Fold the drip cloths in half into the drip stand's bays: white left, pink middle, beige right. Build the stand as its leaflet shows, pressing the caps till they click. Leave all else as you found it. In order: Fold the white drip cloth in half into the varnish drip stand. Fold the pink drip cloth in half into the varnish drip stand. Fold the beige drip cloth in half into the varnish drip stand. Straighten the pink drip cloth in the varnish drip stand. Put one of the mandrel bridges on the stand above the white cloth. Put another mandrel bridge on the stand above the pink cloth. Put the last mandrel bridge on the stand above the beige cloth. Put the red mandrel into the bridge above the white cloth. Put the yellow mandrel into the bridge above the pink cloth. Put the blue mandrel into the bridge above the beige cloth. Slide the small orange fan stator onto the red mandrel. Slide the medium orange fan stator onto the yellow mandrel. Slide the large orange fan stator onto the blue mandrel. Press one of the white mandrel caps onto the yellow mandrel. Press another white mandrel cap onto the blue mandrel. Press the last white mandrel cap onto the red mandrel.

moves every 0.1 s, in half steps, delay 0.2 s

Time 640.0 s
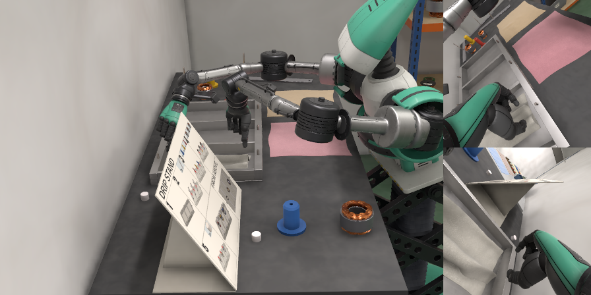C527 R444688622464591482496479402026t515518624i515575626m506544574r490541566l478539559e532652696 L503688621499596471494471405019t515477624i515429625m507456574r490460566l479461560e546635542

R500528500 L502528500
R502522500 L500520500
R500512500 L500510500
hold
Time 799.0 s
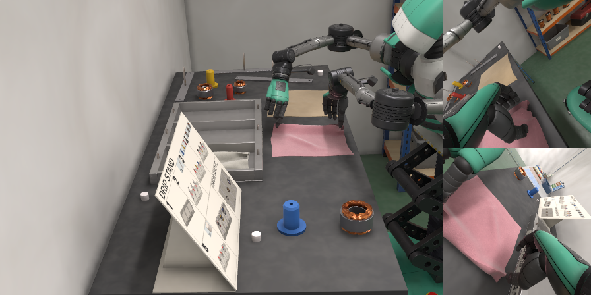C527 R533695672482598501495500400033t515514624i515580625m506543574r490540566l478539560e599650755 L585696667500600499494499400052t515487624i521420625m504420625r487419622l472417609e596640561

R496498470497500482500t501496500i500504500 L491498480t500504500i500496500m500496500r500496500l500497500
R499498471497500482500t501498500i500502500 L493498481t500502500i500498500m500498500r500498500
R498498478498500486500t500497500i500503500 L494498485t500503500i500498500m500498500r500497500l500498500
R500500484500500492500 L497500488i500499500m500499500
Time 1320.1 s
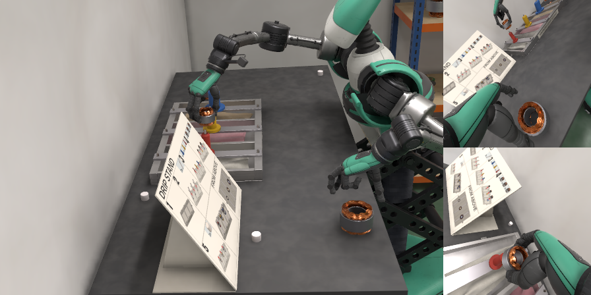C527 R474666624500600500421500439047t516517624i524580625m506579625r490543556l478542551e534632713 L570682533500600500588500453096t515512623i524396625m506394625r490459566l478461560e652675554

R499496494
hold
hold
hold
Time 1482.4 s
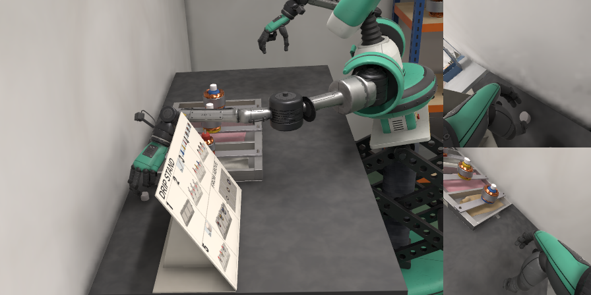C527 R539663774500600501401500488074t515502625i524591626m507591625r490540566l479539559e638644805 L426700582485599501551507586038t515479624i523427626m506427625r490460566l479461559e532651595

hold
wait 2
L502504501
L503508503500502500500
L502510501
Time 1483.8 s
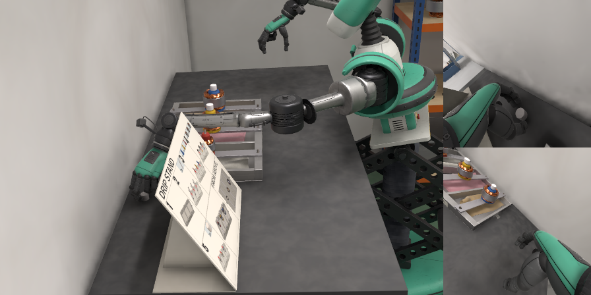C527 R539663774500600501401500488074t515502625i524591626m507591625r490540566l479539559e638644805 L426705582485599501552507585038t515479624i523427626m506427625r490460566l479461559e532653594

L502504500
hold
hold
hold
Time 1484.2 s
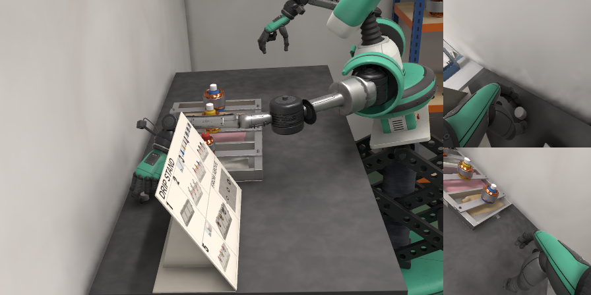C527 R539663774500600501401500488074t515502625i524591626m507591625r490540566l479539559e638644805 L426706582484599501552507585038t515479624i523427626m506427625r490460566l479461559e533654594

hold
Lt500501500
L500502500
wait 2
Lt500500501i500501500
Lt500494499i500504499m500503499r500500499
Lt501486497i499508498m500507498r500500497l500500498
Lt502479495i499511498m500511497l501500497
Lt501485496m500508498r500500497
Lt502482494i499511497m500509497r500500497l501499497
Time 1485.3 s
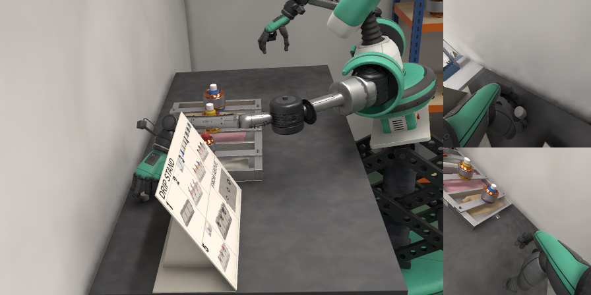C527 R539663774500600501401500488074t515502625i524591626m507591625r490540566l479539559e638644805 L427706582485599501552507585028t515473623i523431625m506430624r490460565l479461559e532654594

L500498500t501485495m500507498
Lt501489497i499510498m500506499r500500497l500500498
Li499509498l500500498
Lt501487496i499510498m500507498r500499497l500500498
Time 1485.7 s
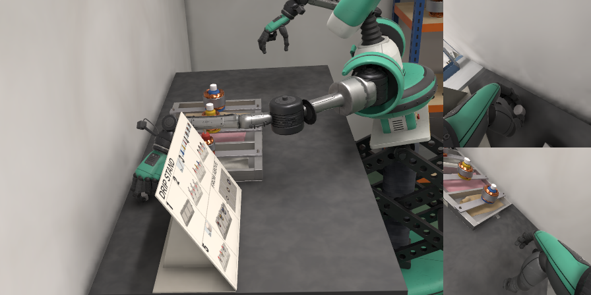C527 R539663774500600501401500488074t515502625i524591626m507591625r490540566l479539559e638644805 L426706582485599501552507585016t516466622i523434624m506436623r490460561l479460555e532654595

Lt501485496l500499498
hold
Li499510497r500499498l500499499
hold
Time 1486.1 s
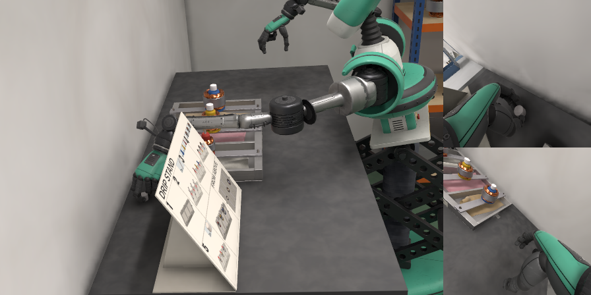C527 R539663774500600501401500488074t515502625i524591626m507591625r490540566l479539559e638644805 L426706582484599501552507585016t516467623i523436625m506437624r490459558l479460552e532654595

hold
Lt502485495r499498499l500499499
hold
hold
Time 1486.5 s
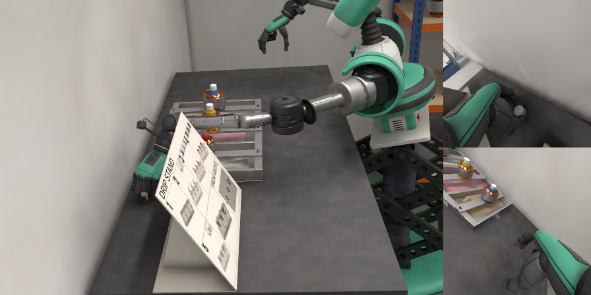C527 R539663774500600501401500488074t515502625i524591626m507591625r490540566l479539559e638644805 L426706582484599501552507585016t516467623i524436625m506437624r490457556l478459551e532654595

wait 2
L500498500
L500496500
L500492500
L500484500
L502478501
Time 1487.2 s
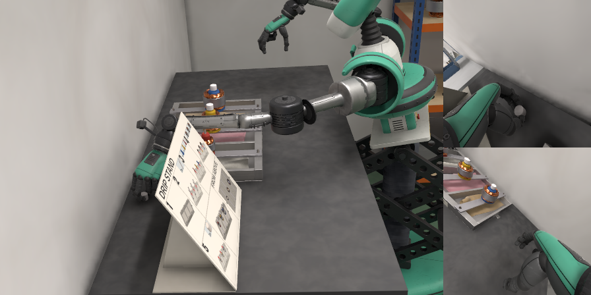C527 R539663774500600501401500488074t515502625i524591626m507591625r490540566l479539559e638644805 L426705582485599501552507585016t516467623i524436625m506437624r489457556l478458551e532654595

L502472501e500482498
L501468504
L501464506
L505462513
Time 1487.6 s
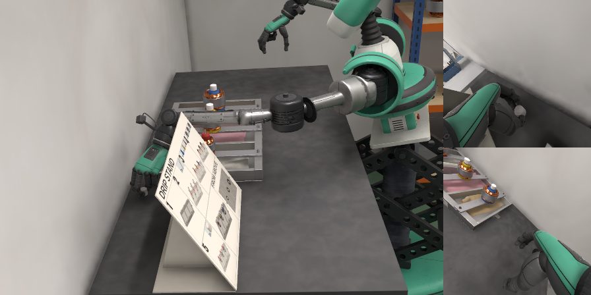C527 R539663774500600501401500488074t515502625i524591626m507591625r490540566l479539559e638644805 L426701582484599501552507585016t516467623i524436625m506437624r489457556l478458551e533652594

L507458521t503484494
L509458529
L512462532
L514464538502502500500
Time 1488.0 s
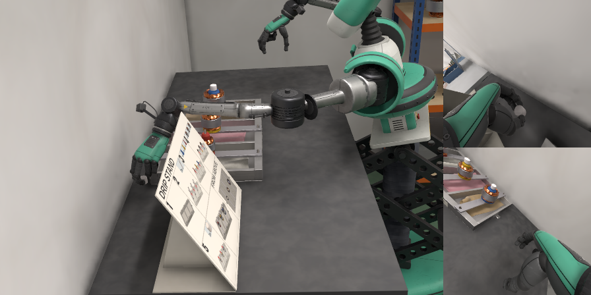C527 R539663774500600501401500488074t515502625i524591626m507591625r490540566l479539559e638643805 L428691587484599501552507585016t516467623i524436625m506437624r489457556l478458551e533648593

L514468540502504500500
L515470542502504500500
L519472541501504498500
L521472540501506498500
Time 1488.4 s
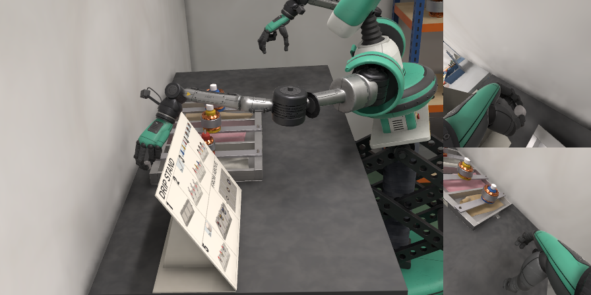C527 R539663774500600501401500488074t515502625i524591626m507591625r490540566l479539559e638643805 L430685594484599502553507584016t517467623i524436625m506437624r489457556l478458551e534646591

L522470538500506500500e506486490
L526468537500508500500e513482484
L529470534502510500500
L531472531502512500500t502483494i498512496
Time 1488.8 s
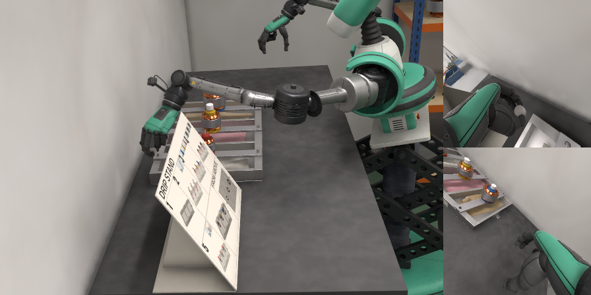C527 R539663774500600501401500488074t515502625i524591626m507591625r490540566l479539559e638643805 L435679603484599503557507582016t517467623i524436625m506437624r489457556l478458551e535643590

L532472529500512498500t503481493i498513496m499508498
L534472528500510498500t502483494i498512496m500507498
L538474529500510500500t503481493i498513496m500508497
L540478527500512500500t503478491i497514495m500509496
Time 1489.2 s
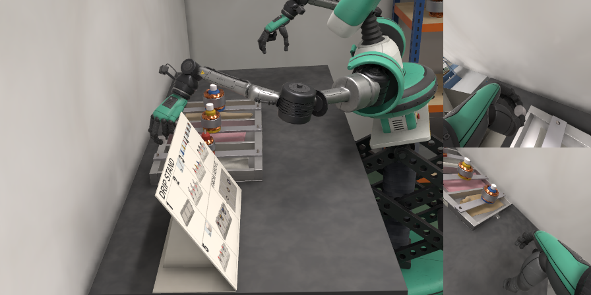C527 R539663774500600501401500488074t515502625i524591626m507591625r490540566l479539559e638643805 L443672610485599504564506577016t517467623i524436625m506437625r489457556l478458551e539641584

L542482526502514500500t503476490i497515495
L545484524501514498500t503475490i498516495m499510496
L547486521500514498500t502478492i498515496m499509497
L547488521500514500500t502476490i498516494m500510496
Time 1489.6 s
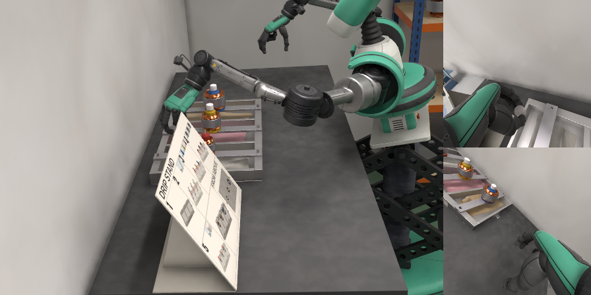C527 R539663774500600501401500488074t515502625i524591626m507591625r490540566l479539559e638643805 L452668616485599506571506570015t517467623i523436625m506437624r489457556l478458551e543641579

L548490519500512500500i497516494m500510496
L547494515501512498500
L547498513501512498500
L542502510500510500500
